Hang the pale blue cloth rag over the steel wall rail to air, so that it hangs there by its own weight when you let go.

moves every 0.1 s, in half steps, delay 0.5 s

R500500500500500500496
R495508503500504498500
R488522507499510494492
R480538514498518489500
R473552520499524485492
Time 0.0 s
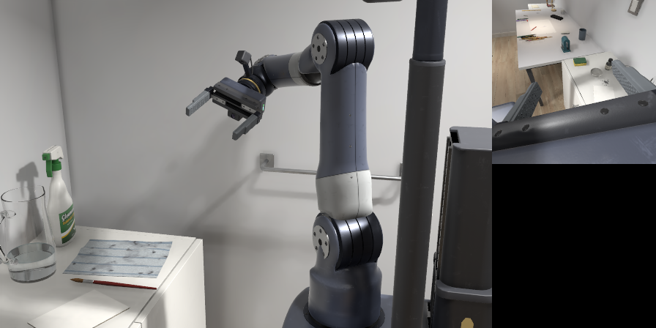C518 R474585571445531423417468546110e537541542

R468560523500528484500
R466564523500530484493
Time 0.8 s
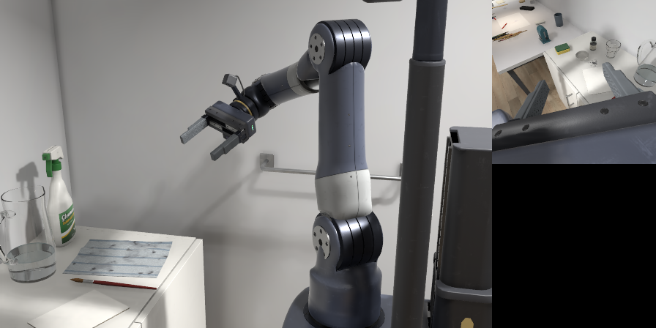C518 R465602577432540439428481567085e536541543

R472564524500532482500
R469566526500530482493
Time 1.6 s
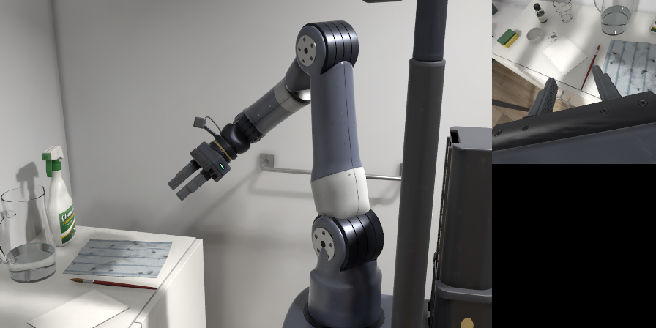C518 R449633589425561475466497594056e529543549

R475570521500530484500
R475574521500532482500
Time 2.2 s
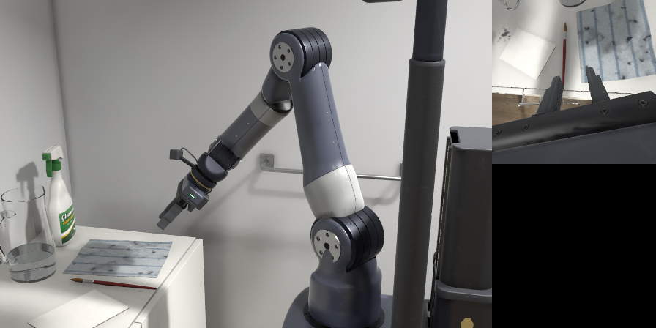C518 R440657596435576499501502600038e516548557

R493524503499508494500
hold
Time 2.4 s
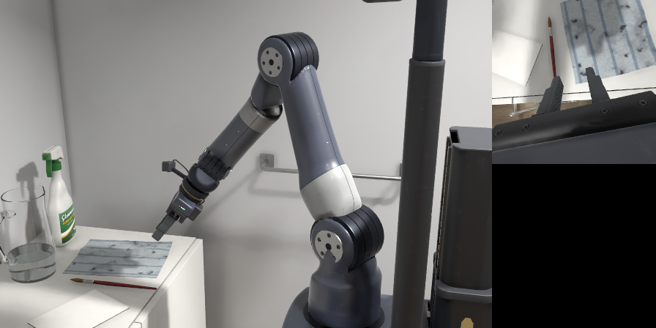C518 R437665599441580506512502599038e510551560

R502500500
hold
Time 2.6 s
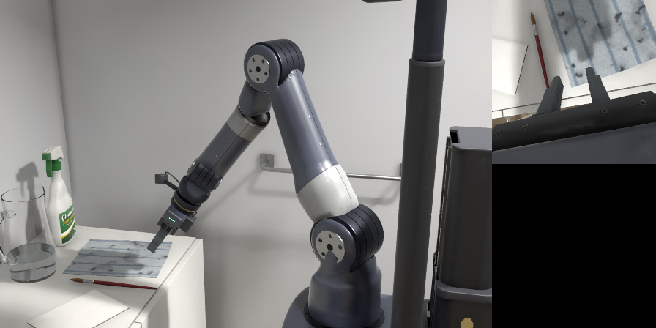C518 R434673600446583512522501598038e504554562

hold
hold
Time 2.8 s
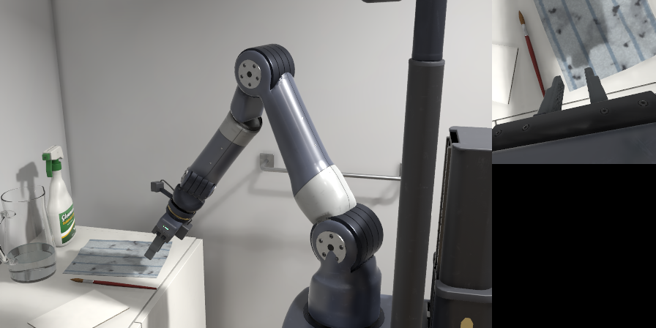C518 R433676600448585513525500597035e501556563

hold
hold
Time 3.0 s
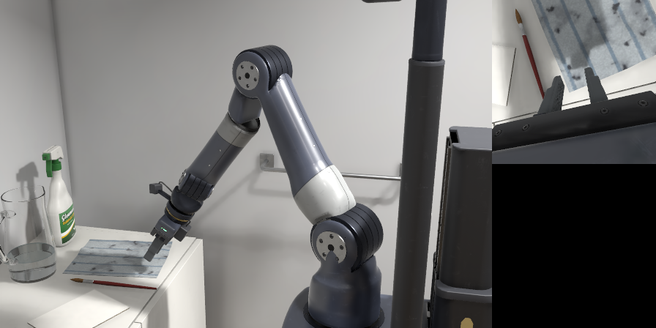C518 R433676600449585513525500597035e501556563

R502498499
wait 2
R500502500
R497514505
R494528509
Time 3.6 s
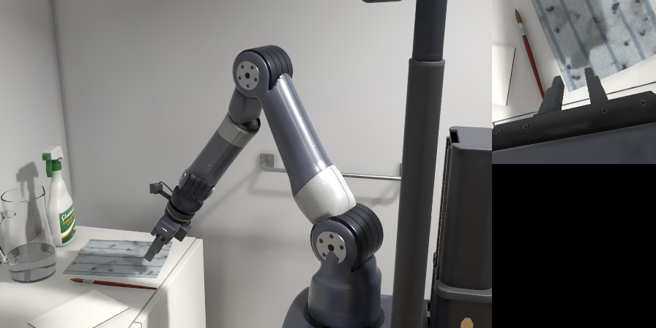C518 R434676600449585513525500597035e501556563

R491534510
R494534509
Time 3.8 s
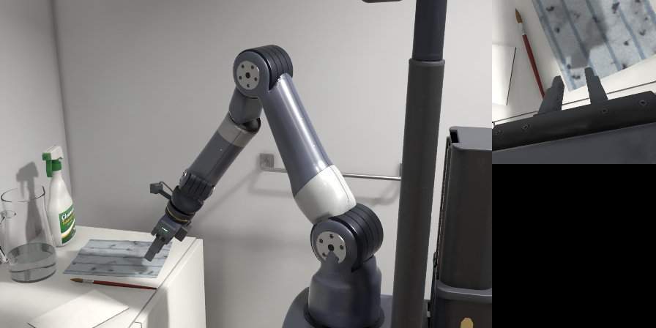C518 R434676600449585513525500597035e501556563

R497530503
R500524502
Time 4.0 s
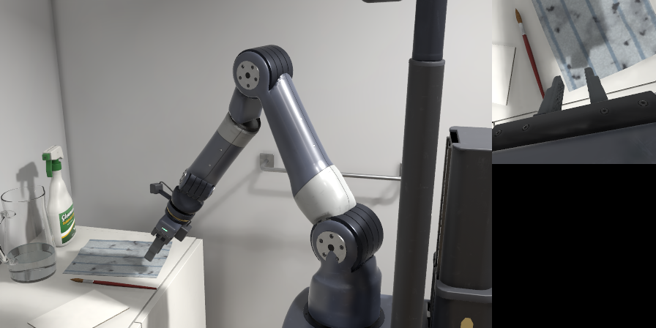C518 R434676600449585513525500597035e500557564

R502520500
R502516500
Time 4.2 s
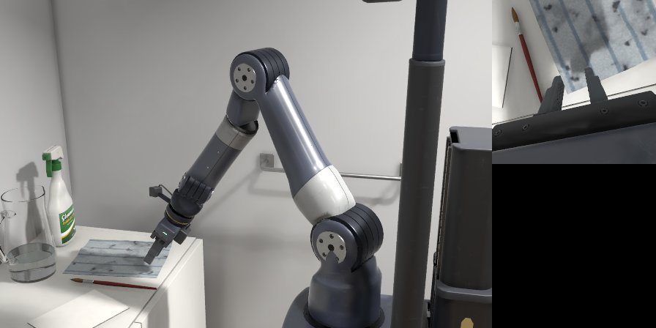C518 R433680602449585513525500597035e497559566

R502516499
hold
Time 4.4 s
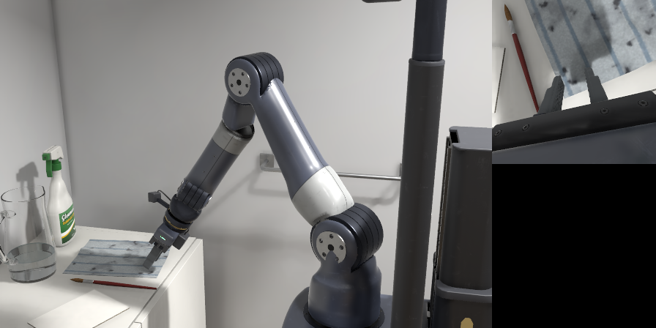C518 R432684602449585513525500597035e495561568

hold
R502512499
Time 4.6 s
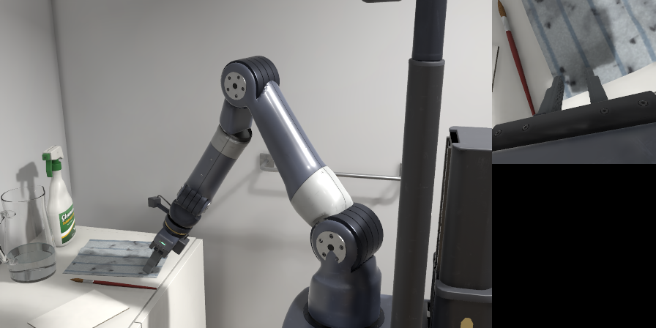C518 R432686603448585513525500597035e494563569

R502510499499500498492
hold
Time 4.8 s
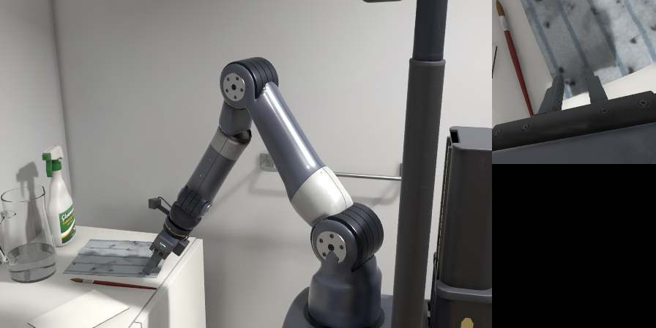C518 R432686603448584514525500597035e494563569

R502508499
R502508499499500498492
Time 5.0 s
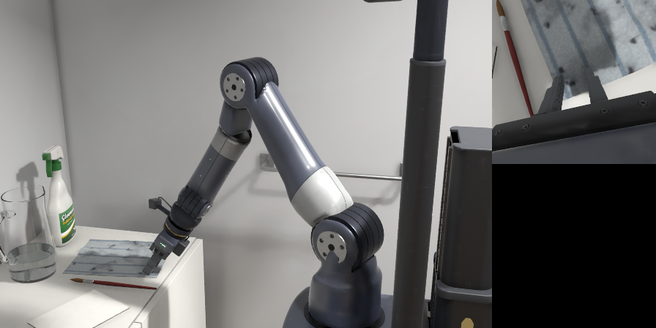C518 R432686603447584514525500597035e494563569

hold
R502508499500500500492
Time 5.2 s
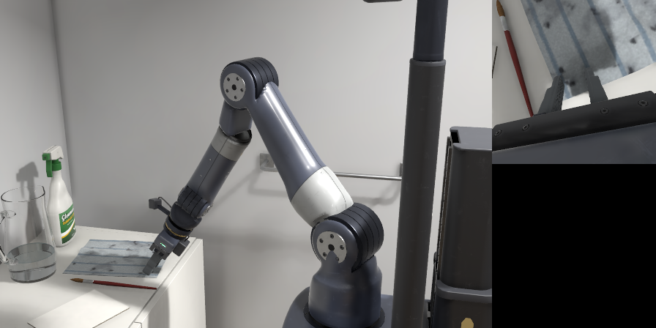C518 R432686603448584514525500597035e494563569

hold
R502508499499502498495
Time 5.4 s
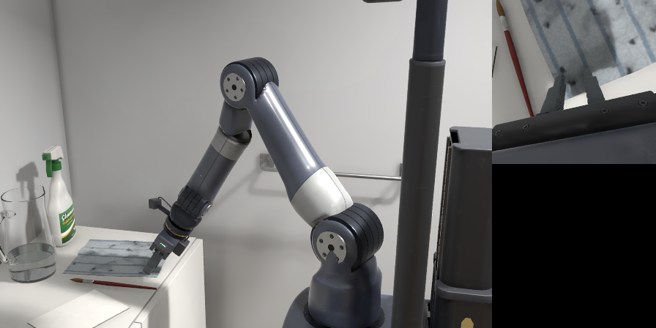C518 R432686603448584514525500597027e494563569

hold
R500508498499500498497
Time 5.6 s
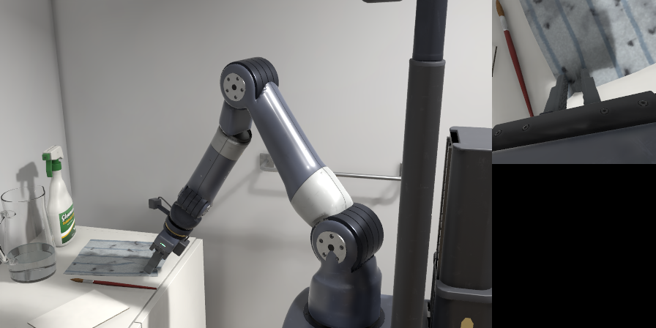C518 R432686603448584514525500597020e494563569

hold
hold
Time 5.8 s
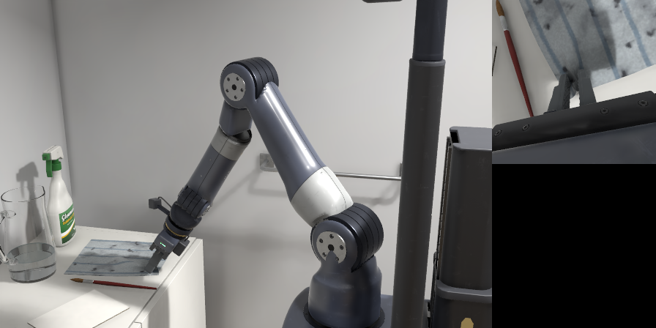C518 R432686603447584514525500597012e494563569

R500506500
R498490500
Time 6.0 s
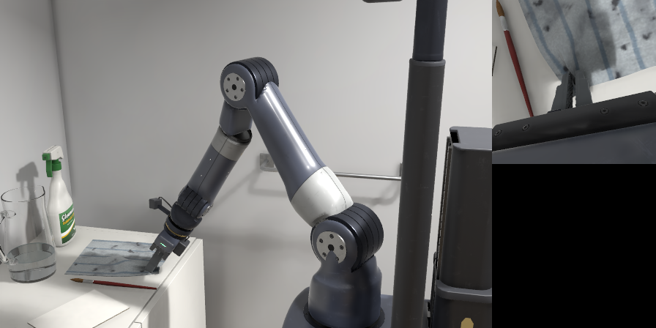C518 R432686603448584514526500597005e494563569

R494468501500500500500
R491440502
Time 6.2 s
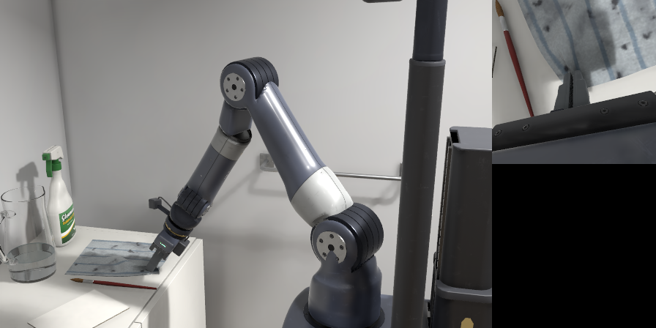C518 R432686603448584514526500597003e494563569

R495420505
R504408507500502502500
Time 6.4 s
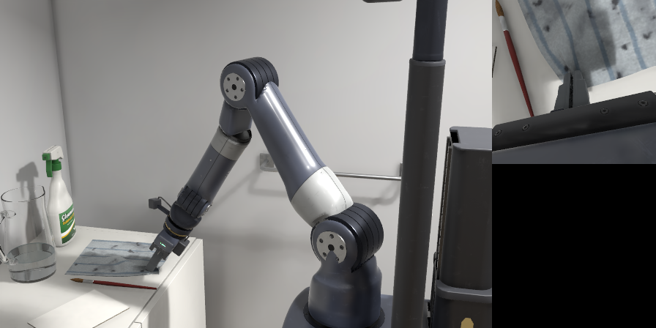C518 R432686603448584514526500597003e494563569

R517404508500504502500
R529400509501504502500
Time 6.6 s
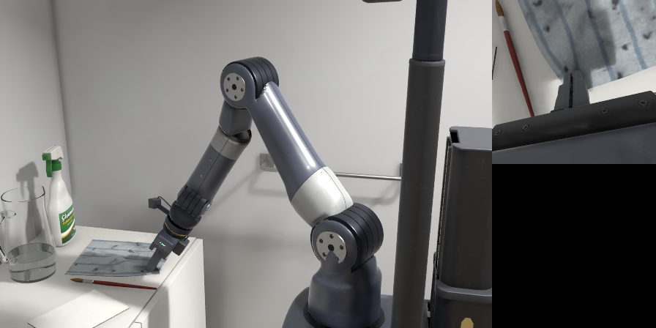C518 R431685603449585513526500597003e495561567

R539402511501506502500
R544404512501506504500
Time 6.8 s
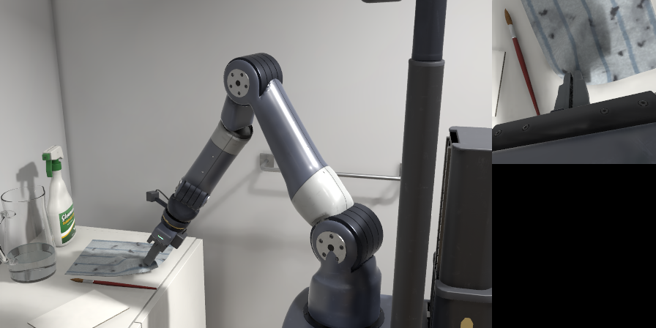C518 R430677603448585514526500597003e500557564

R548406515499508504500
R550406516500510502500
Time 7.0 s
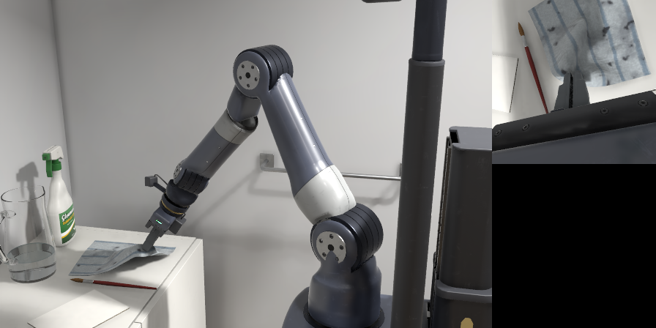C518 R431667604448584514527500596003e506552560

R551408518502510500500
R553410518500512500500
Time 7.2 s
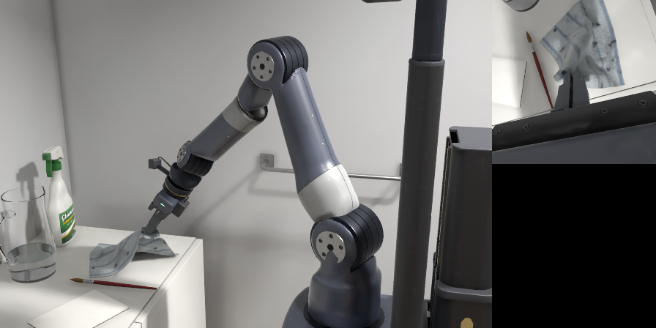C518 R434656605447584516528500596003e514547555

R555410521500512502500
R554410523500514500500
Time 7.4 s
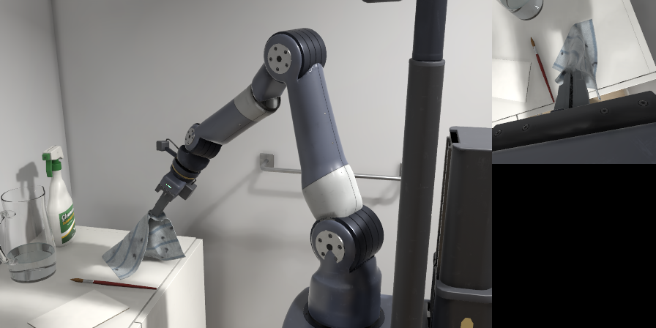C518 R440645607446583517531500595003e522544550

R556410523500514500500
R558414524500514500500
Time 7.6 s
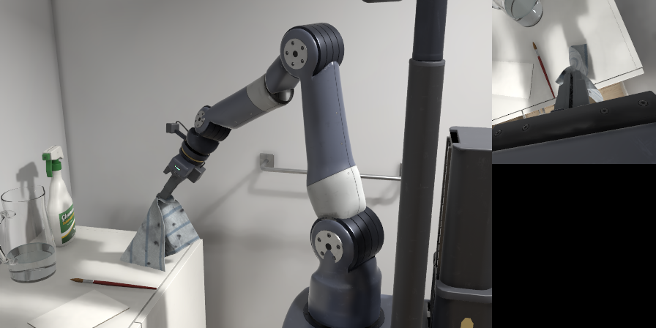C518 R445635609447582520535500594003e529542544

R558416524500516500500
R560414526500518500500
